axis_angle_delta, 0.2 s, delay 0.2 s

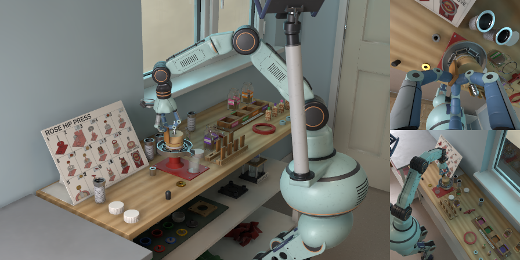R 477 253 182, -1 -10 -99, -2 -99 10, 5, tips 0 -14 132, 6 6 131, -7 6 130. Base. Camera -818 1816 1041, 55 -74 -39, -80 -60 1

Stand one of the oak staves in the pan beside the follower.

position: 0.0 0.0 -2.5; rotation: 0.56 -0.71 -0.43 0.6; gripper: 0.0; thumb: 0.0 0.6 -0.3; index: -0.4 -0.4 -0.4; middle: 0.4 -0.4 -0.4
